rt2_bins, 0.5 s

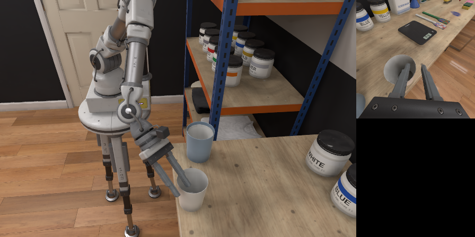R 587 248 111, 56 51 -65, 63 -77 -7, 30. Camera 975 189 651, -78 9 -61, 11 99 2

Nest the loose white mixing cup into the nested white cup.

0 128 128 128 126 128 130 254
